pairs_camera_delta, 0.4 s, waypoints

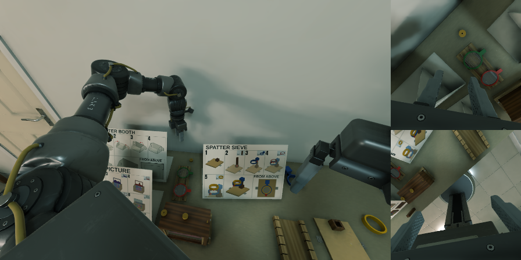R 210 109 200, 0 76 65, 81 38 -44, 110. L -87 35 788, 0 77 64, 47 56 -68, 42. Base. Head 36 40. Camera 780, 0 -76 -65

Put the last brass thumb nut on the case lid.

R: position x=+0 y=+0 z=+0 | L: position x=+46 y=+45 z=+60 rotation rx=+0.5 ry=-33.2 rz=-27.9 | base forward=+0 left=+0 turn_left=+0.0
